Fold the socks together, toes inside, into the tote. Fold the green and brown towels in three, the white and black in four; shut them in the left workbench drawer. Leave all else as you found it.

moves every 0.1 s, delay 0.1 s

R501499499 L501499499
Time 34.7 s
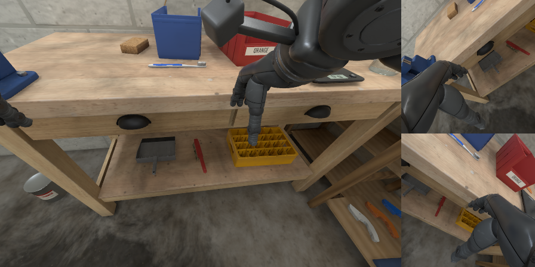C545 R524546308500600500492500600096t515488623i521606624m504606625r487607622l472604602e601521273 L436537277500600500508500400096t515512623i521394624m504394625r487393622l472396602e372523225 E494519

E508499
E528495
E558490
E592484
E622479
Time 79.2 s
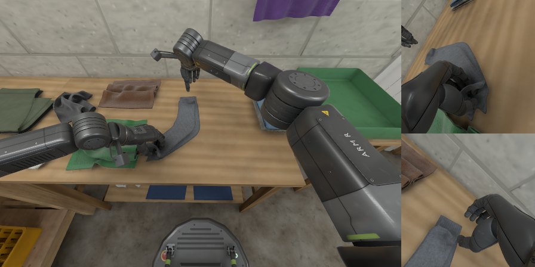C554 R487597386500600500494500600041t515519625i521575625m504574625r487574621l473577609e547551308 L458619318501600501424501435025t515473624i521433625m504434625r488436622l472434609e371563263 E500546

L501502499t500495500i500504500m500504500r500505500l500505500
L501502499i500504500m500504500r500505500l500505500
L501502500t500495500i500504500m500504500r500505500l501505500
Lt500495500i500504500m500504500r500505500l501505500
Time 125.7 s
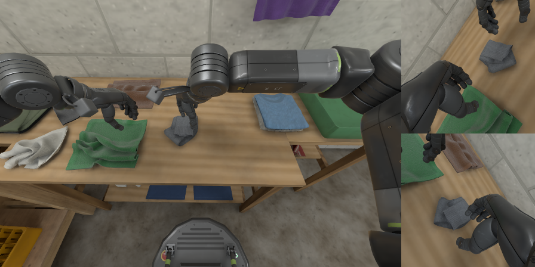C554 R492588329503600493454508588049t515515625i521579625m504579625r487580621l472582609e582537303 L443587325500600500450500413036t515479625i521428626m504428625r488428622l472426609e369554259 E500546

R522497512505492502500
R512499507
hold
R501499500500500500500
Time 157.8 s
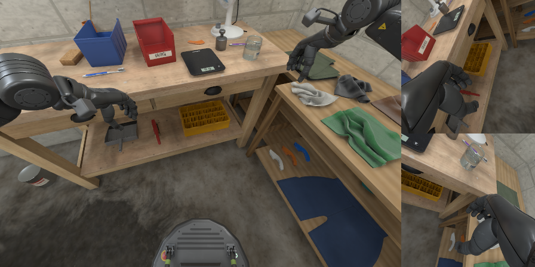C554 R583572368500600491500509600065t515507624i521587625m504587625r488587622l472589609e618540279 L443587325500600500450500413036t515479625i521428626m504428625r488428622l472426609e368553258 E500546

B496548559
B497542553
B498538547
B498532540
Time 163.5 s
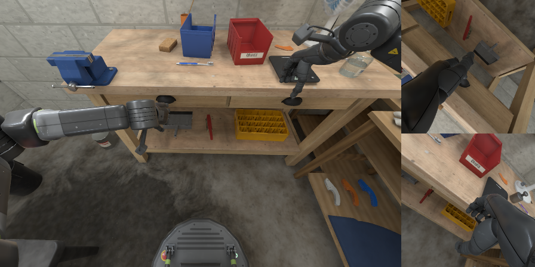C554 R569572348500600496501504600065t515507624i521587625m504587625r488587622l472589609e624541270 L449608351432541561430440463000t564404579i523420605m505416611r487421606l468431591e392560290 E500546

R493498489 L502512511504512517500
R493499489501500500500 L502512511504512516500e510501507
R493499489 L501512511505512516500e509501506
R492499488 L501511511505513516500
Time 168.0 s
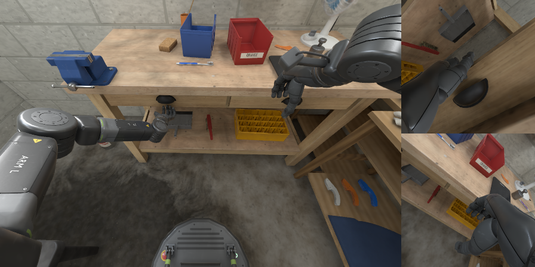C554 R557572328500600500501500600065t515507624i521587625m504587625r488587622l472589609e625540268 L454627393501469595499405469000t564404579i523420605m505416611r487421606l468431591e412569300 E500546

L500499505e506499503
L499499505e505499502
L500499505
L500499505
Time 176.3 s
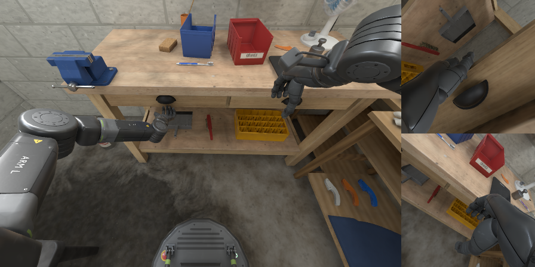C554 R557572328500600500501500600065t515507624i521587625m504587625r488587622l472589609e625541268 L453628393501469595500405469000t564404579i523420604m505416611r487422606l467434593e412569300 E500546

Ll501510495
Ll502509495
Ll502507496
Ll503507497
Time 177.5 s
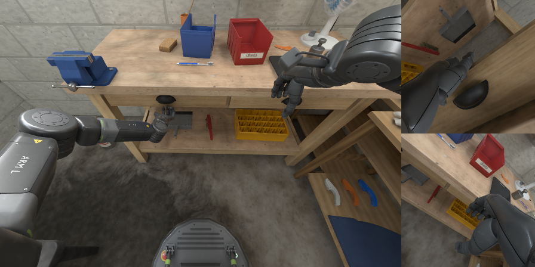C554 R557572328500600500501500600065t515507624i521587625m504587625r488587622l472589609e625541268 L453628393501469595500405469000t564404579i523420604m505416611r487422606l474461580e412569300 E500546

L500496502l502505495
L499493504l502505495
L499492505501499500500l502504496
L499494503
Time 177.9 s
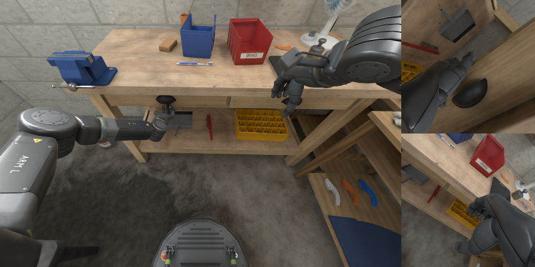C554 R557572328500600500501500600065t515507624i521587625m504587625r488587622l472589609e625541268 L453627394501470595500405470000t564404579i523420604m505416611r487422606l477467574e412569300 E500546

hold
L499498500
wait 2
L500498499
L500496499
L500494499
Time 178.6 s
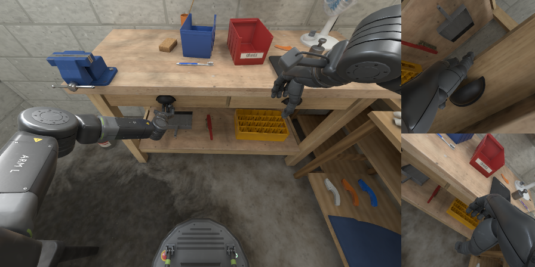C554 R557572328500600500501500600065t515507624i521587625m504587625r488587622l472589609e625541268 L453626395501469595500405469000t564404579i523420604m505416611r487422606l478468573e412569301 E500546

L499493499
L499493499500501500500
L499493499
L500493499
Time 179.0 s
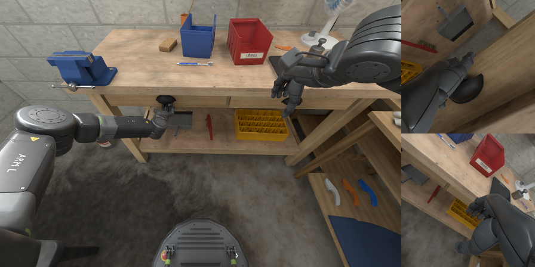C554 R557572328500600500501500600065t515507624i521587625m504587625r488587622l472589609e625541268 L453624395501469595500405469000t564404579i523420604m505416611r487422606l478468573e411567300 E500546

L500493499
L499492500
L499492500
L500492499
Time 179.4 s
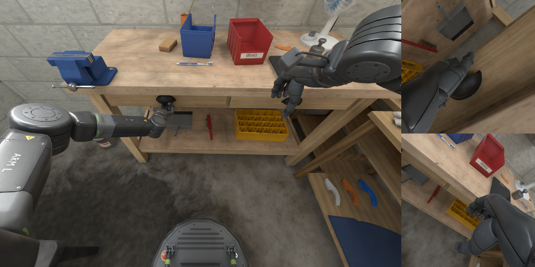C554 R557572328500600500501500600065t515507624i521587625m504587625r488587622l472589609e625541268 L453622395501469595500405469000t564404579i523420604m505416611r487422606l478468573e410566300 E500546

L500493499
L499493499
L499493500
L499492499
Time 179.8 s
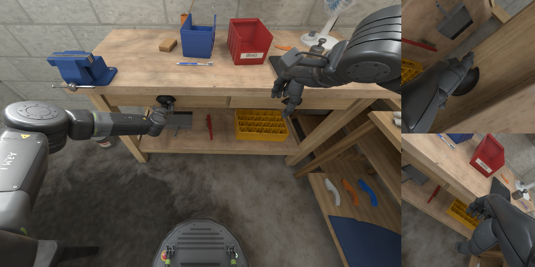C554 R557572328500600500501500600065t515507624i521587625m504587625r488587622l472589609e625541268 L453619395501469595500405469000t564404579i523420604m505416611r487422606l478468573e410564300 E500546

L500492499
L499492499
Lm500501500
L500499499500500500500m500502500
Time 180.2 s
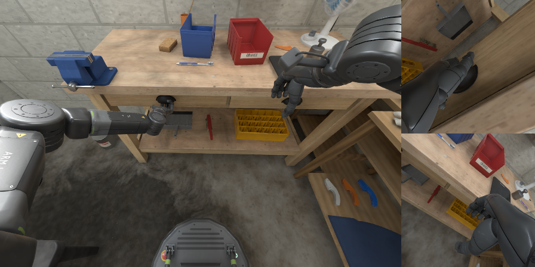C554 R557572328500600500501500600065t515507624i521587625m504587625r488587622l472589609e625540267 L453617394501469595500405469000t564404579i523420604m505414611r486420606l478468573e409563300 E500546

L500499500m500503500
hold
hold
hold
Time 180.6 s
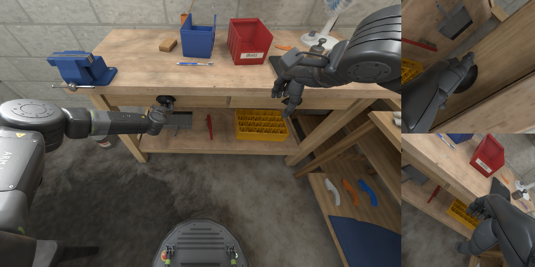C554 R557572328500600500501500600065t515507624i521587625m504587625r488587622l472589609e625540267 L453618394502470595500405470000t564404579i523420605m505415611r486420606l478468573e409563300 E500546

hold
L499499497501500499500
L499499494
L500500490
L500500485500500499500
L500501481i500501500
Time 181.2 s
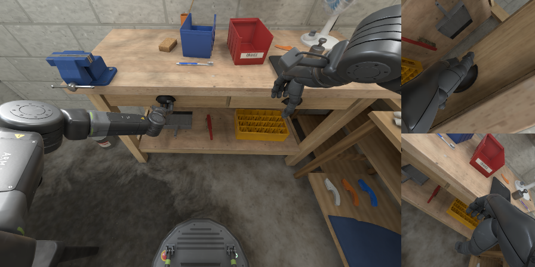C554 R557572328500600500501500600065t515507624i521587625m504587625r488587622l472589609e625540267 L453617393501468595499405468000t564404579i523418605m505413612r486420606l478468573e408563299 E500546

L500501477m500503498
L501501475
L501501474
L501502475
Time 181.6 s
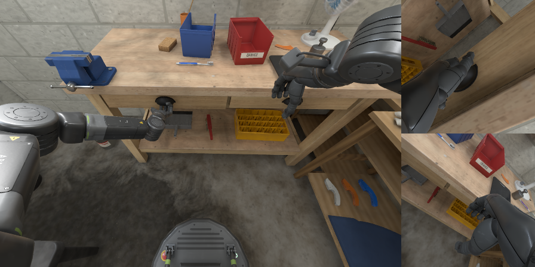C554 R557572327500600500501500600065t515507624i521587625m504587625r488587622l472589609e626540266 L453617388501466594499406466000t564404579i523417606m504411613r486418606l478468573e406563297 E500546

L500502476
L500502476
L500502476
L501502476
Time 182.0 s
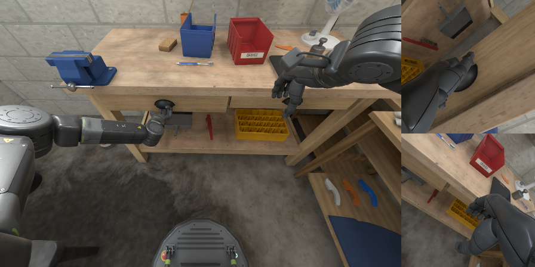C554 R557572328500600500501500600065t515507624i521587625m504587625r488587622l472589609e625540266 L453617382501466594499406466000t564404579i523417606m504411613r486418606l478468573e403564296 E500546

L501502476
L501502475e494496497
L501502475
L501502475
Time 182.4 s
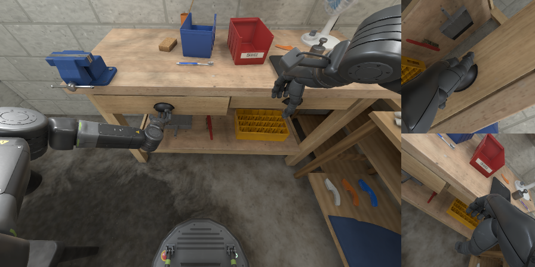C554 R557572328500600500501500600065t515507624i521587625m504587625r488587622l472589609e626540266 L453617377501465594499406465000t564404579i523417606m504411613r486418606l478468573e401564295 E500546

L501502476
L501502476
L501502476
L501502475
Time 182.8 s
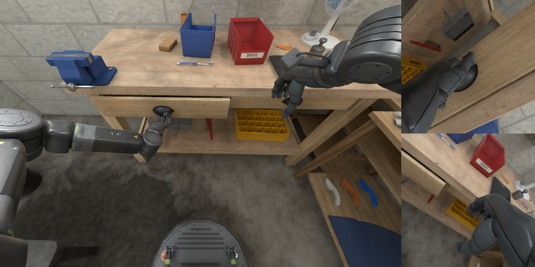C554 R557572328500600500501500600065t515507624i521587625m504587625r488587622l472589609e626540266 L453617371501465594499406465000t564404579i523417606m505411613r486418606l478468573e399564294 E500546

L501502475
L501502478
L501502482
L501502486
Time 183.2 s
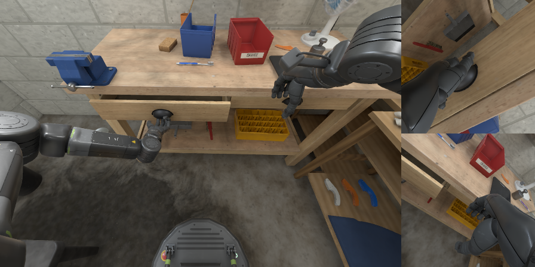C554 R557572328500600500501500600065t515507624i521587625m504587625r488587622l472589609e626540266 L453617367501465594499406465000t564404579i523417606m505411612r486418606l478468573e397564292 E500546

hold
hold
hold
L501502482
L501502474
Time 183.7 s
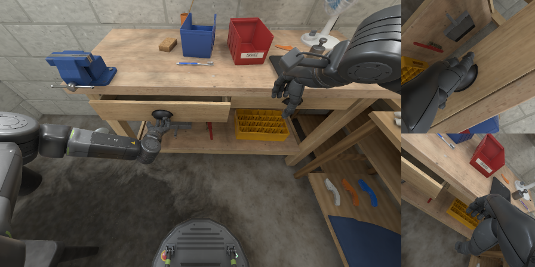C554 R557572328500600500501500600065t515507624i521587625m504587625r488587622l472589609e626540266 L453617366501465594499406465000t564404579i523417606m505411613r486418606l478468573e397564292 E500546

L501503468e494499496
L501502467
L501502468
L502502469e491506491
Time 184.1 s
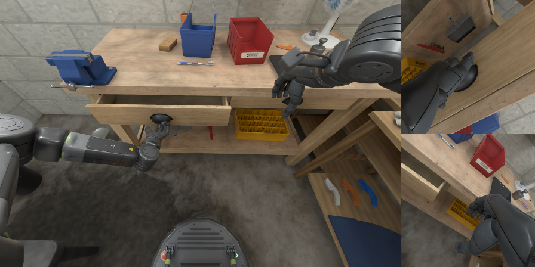C554 R557572328500600500501500600065t515507624i521587625m504587625r488587622l472589609e626540266 L452617358501465594499406465000t564404579i523416607m505414611r486418607l478468573e395564291 E500546

L502503469e489510488
L501503469e490510489
L501503468
L502502468
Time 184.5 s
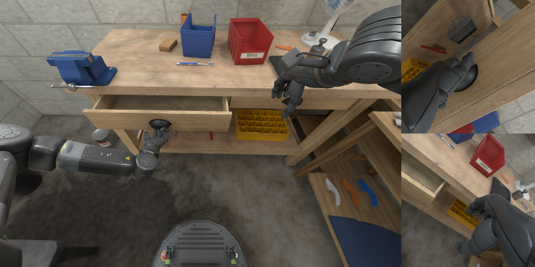C554 R557572328500600500501500600065t515507624i521587625m504587625r488587622l472589609e626540266 L452617351501465594499406465000t564404579i524416607m505414611r486418607l478468573e393568288 E500546

L502502468
L502503468
L502503468
L502503468
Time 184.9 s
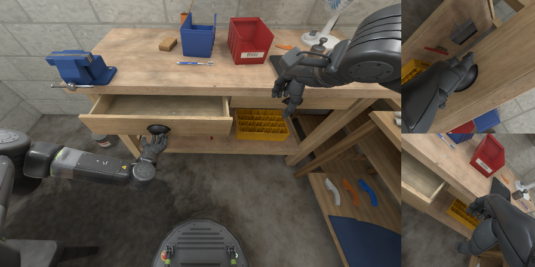C554 R557572328500600500501500600065t515507624i521587625m504587625r488587622l472589609e626540266 L452617343501465594499406465000t564404579i524417607m505415611r487418607l478468573e391569286 E500546

L502503468
L502503467
L502503467
L502503467e493512488
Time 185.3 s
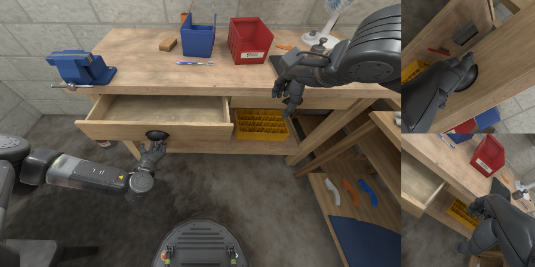C554 R557572328500600500501500600065t515507624i521587625m504587625r488587622l472589609e626540267 L452617335501465594500406465000t564404579i524417607m505415611r487419607l478468573e390572284 E500546

L502503468e493512487
L502503469
L502503475r500503499
hold
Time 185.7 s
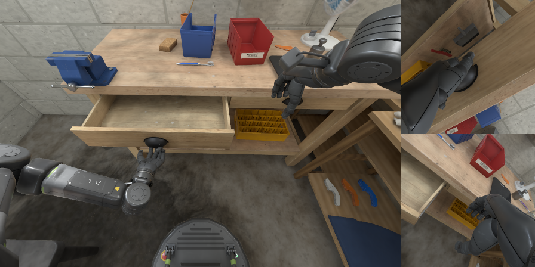C554 R557572328500600500501500600065t515507624i521587625m504587625r488587622l472589609e626540267 L452617327501465594500406465000t564404579i524417607m505415611r487419607l478468573e388576281 E500546

hold
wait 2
L502502488
L502502486
L502503484e497506493
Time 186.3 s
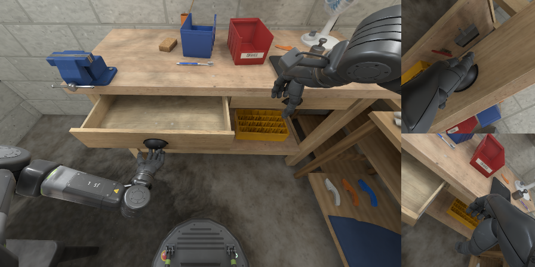C554 R557572328500600500501500600065t515507624i521587625m504587625r488587622l472589609e626540267 L452617326501465594500406465000t564404579i524417607m505415611r487419607l478468573e388576280 E500546

L502503482e496508491
L502503482e495509490
L502502482e497506493
L502502483
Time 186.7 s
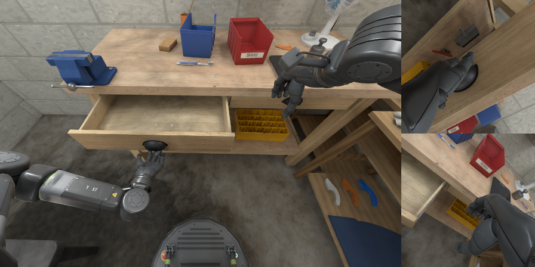C554 R557572328500600500501500600065t515507624i521587625m504587625r488587622l472589609e626540267 L452617324501465594500406465000t564404579i524417607m505415611r487419607l478468573e387578278 E500546

L502502483
L502503482
L502503482
L502503482
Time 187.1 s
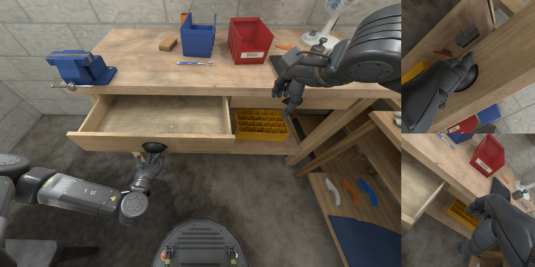C554 R557572328500600500501500600065t515507624i521587625m504587625r488587622l472589609e626540267 L452617321501465594500406465000t564404579i524417607m505415611r487419607l478468573e386579277 E500546

L502502482e498505493
L502502482e497507491
L502503482e496507490
L502503483e497506491
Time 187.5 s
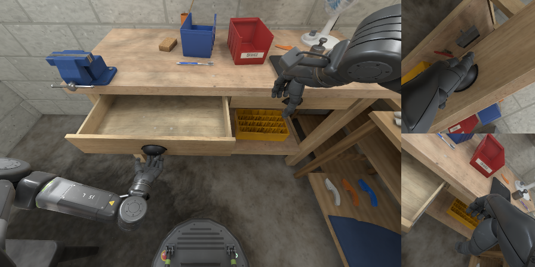C554 R557572328500600500501500600065t515507624i521587625m504587625r488587622l472589609e626540267 L452617319501465594500406465000t564404579i524417607m505415611r487419607l478468573e386581275 E500546

L502503483
L502502483
L502502482
L502503482
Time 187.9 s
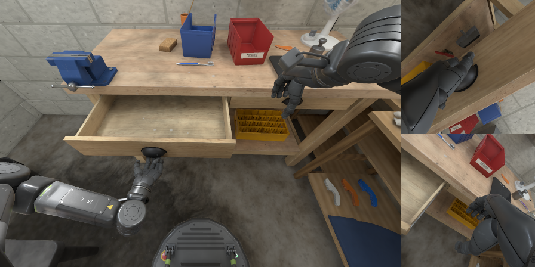C554 R557572328500600500501500600065t515507624i521587625m504587625r488587622l472589609e626540267 L452617316501465594500406465000t564404579i524417607m505415611r487419607l478468573e385583273 E500546

L502503482
L502502482
L502502482e497506492
L502503482e497508490
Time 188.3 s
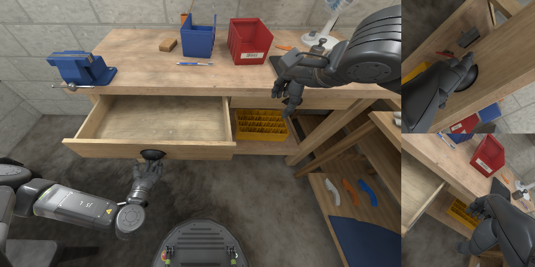C554 R557572328500600500501500600065t515507624i521587625m504587625r488587622l472589609e626540267 L451617314501465594500406465000t564404579i524417607m505415611r487419607l478468573e385584272 E500546

L502503483e497508489
L502502483e498506491
L502502483
L502502482
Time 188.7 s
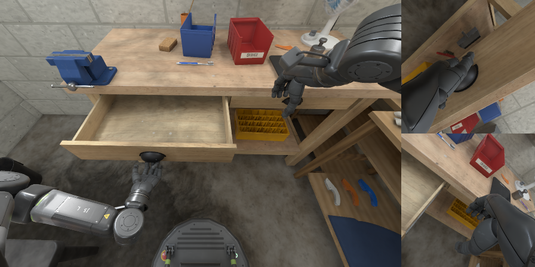C554 R557572328500600500501500600065t515507624i521587625m504587625r488587622l472589609e626540267 L451617311501465594500406465000t564404579i524417607m505415611r487419607l478468573e384586269 E500546

L502502482
L502503482
L502502483
L502502483
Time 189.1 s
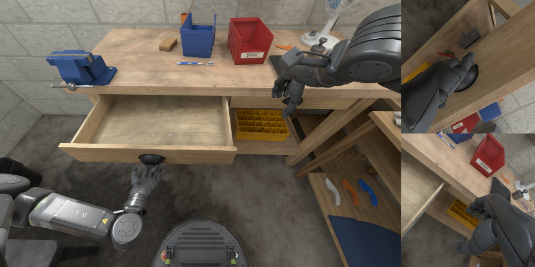C554 R557572328500600500501500600065t515507624i521587625m504587625r488587622l472589609e626540267 L451617309501465594500406465000t564404579i524417607m505415611r487419607l478468573e384587268 E500546

L502502483e498505491
L502503482e497507488
L502503482e497507488
L502503482e498505491
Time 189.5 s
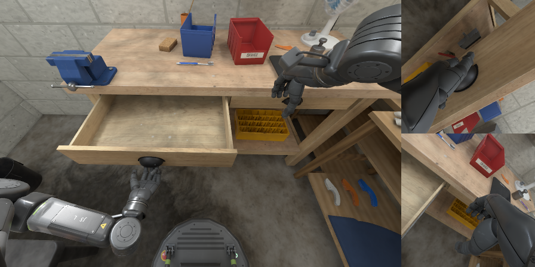C554 R557572328500600500501500600065t515507624i521587625m504587625r488587622l472589609e626540267 L451617306501465594500406465000t564404579i524417607m505415611r487419607l478468573e383589266 E500546

L502502483
L502502483
L502502483
L502502483e498506490
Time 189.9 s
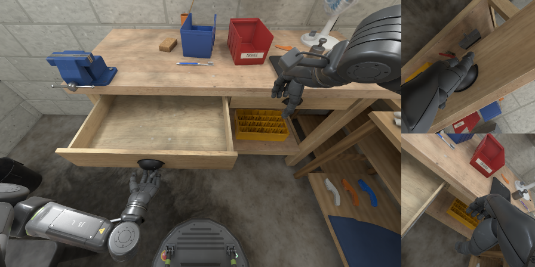C554 R557572328500600500501500600065t515507624i521587625m504587625r488587622l472589609e626540267 L451617304501465594500406465000t564404579i524417607m505415611r487419607l478468573e383590264 E500546

L502502482e497507488
L502502482e497507487
L502502482
L502502483
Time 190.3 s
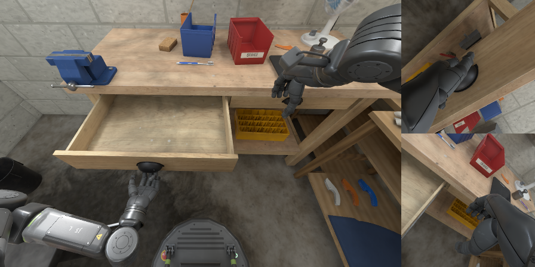C554 R557572328500600500501500600065t515507624i521587625m504587625r488587622l472589609e626540267 L451617301501465594500406465000t564404579i524417607m505415611r487419607l478468573e382592261 E500546

L502502483
L502502483
L502502483
L502502483
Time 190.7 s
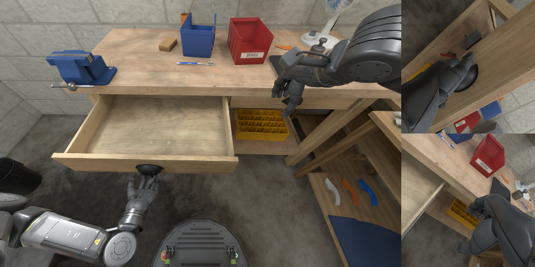C554 R557572328500600500501500600065t515507624i521587625m504587625r488587622l472589609e626540267 L451617299501465594500406465000t564404579i524417607m505415611r487419607l478468573e382593259 E500546

L502502483e499504491
L502502484e499504490
hold
hold
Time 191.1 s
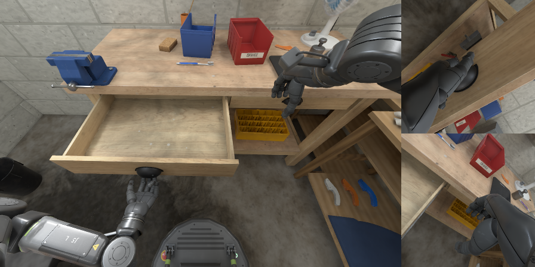C554 R557572328500600500501500600065t515507624i521587625m504587625r488587622l472589609e626540267 L451617297501465594500406465000t564404579i524417607m505415611r487419607l478468573e382594257 E500546

hold
L502502493
L502502495
L502502498
L502502500
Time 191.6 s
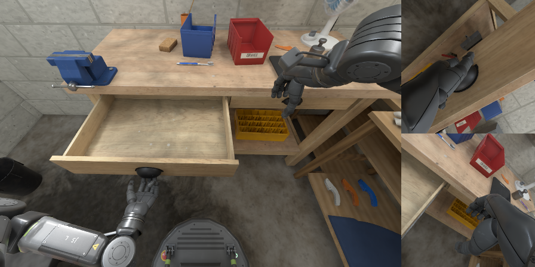C554 R557572328500600500501500600065t515507624i521587625m504587625r488587622l472589609e626540267 L451617297501466594500406466000t564404579i524418606m505416611r487420607l478468573e382594257 E500546

hold
hold
L501500498
hold
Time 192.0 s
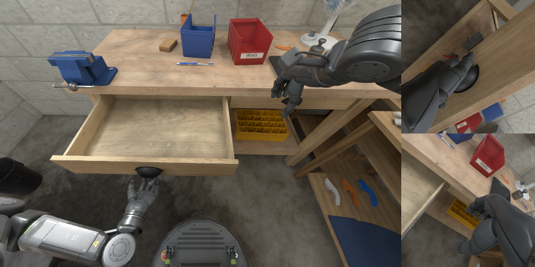C554 R557572329500600500501500600065t515507624i521587625m504587625r488587622l472589609e625541268 L451618298501467595499405467000t564404579i523419606m505416611r487421606l478468573e381594258 E500546

hold
L500505497
L500510498
L500513498
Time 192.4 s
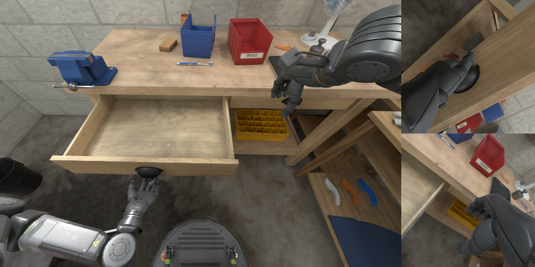C554 R557572329500600500501500600065t515507624i521587625m504587625r488587622l472589609e625541268 L451619298501468595499405468000t564404579i523419606m505416611r487421606l478468573e381594258 E500546

L501513498
L501512498
L500512499
L500512499
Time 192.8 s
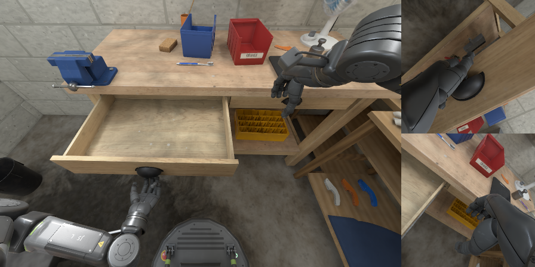C554 R557572329500600500501500600065t515507624i521587625m504587625r488587622l472589609e625541268 L452624298501468595499405468000t564404579i523420605m505416611r487422606l478468573e382595258 E500546

L500511499
L500507499
L499503500
hold
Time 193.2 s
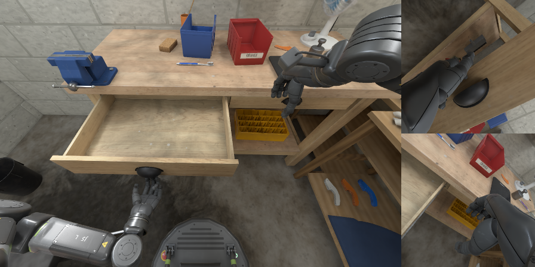C554 R557572329500600500501500600065t515507624i521587625m504587625r488587622l472589609e625541268 L452627298501469595499405469000t564404579i523420605m505416611r487422606l478468573e383596257 E500546

hold
hold
B496500500
B484500500
B468500500
